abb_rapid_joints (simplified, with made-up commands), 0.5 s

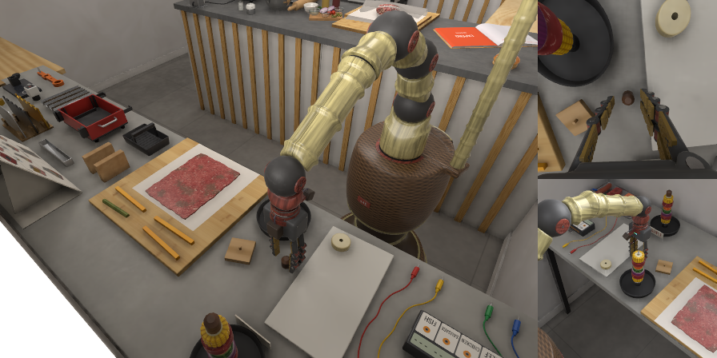R joints -10 29 20 69 0 62 -1, 711 123 40, -1 0 -100, -19 98 0, 53. Torso joints 96. Base. Camera 1024 493 759, -43 -59 -68, -78 62 -4
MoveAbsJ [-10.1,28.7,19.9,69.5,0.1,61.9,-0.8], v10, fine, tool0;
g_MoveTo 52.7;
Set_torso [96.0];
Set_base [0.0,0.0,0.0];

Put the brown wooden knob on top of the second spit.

MoveAbsJ [-10.2,29.3,20.7,69.8,0.1,60.0,-0.7], v40, fine, tool0;
g_MoveTo 39.8;
Set_base [-0.2,0.0,0.0];
